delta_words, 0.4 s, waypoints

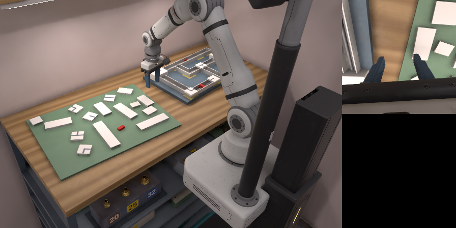R -60 779 1252, 0 100 0, -60 0 -80, 56. Base. Camera 1744, 2 61 79, 100 -4 0

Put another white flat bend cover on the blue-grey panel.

R left 142 down 1 near 55 ccw 4 B500500500
